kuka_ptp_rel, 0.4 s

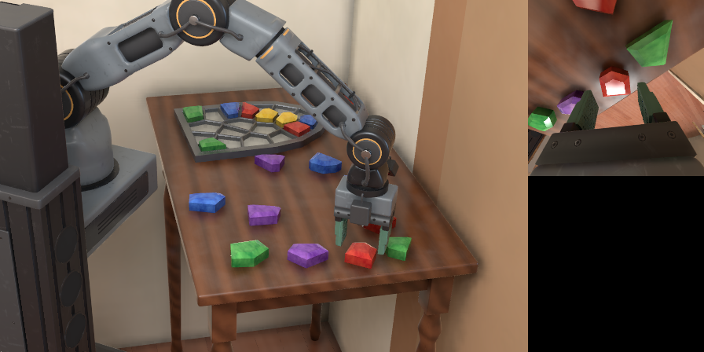R joints 85 49 81 0 50 -88, 108 -540 828, 0 -1 -100, 6 -100 1, 63. Torso joints 460. Base. Camera -1126 -833 1680, 81 31 -50, 38 -93 3

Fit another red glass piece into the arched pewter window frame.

PTP_REL {A1 -0.04, A2 1.97, A3 -0.05, A4 -0.01, A5 -1.92, A6 0.57}
